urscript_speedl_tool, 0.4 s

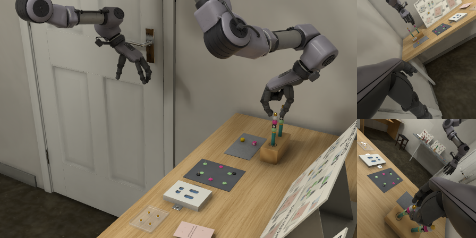R 304 537 1199, 0 100 0, -95 0 31, 19, tips 14 30 124, 22 64 126, 5 64 126, -11 40 66, -27 37 60. L -177 563 1566, 0 100 0, -94 0 35, 96, tips 15 12 123, 26 -105 124, 5 -106 125, -16 -106 122, -40 -102 103. Base. Camera 699, 0 42 91, 100 -1 0

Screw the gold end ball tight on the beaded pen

speedl(in_tool([-0.006, 0.001, 0.000, 0.00, 0.00, 0.00]), a=5) # right
rq_move(230) # right
set_thumb([0.001, 0.007, 0.001]) # right
set_index([0.000, -0.012, -0.001]) # right
set_middle([0.000, -0.011, 0.001]) # right
set_ring([0.000, 0.000, 0.003]) # right
set_little([0.000, 0.002, 0.001]) # right
speedl(in_tool([0.000, 0.000, 0.000, 0.00, 0.00, 0.00]), a=5) # left
rq_move(0) # left
set_thumb([0.000, 0.000, 0.000]) # left
set_index([0.000, 0.000, 0.000]) # left
set_middle([0.000, 0.000, 0.000]) # left
set_ring([0.000, 0.000, 0.000]) # left
set_little([0.000, 0.000, 0.000]) # left
set_base([0.000, 0.000, 0.000])
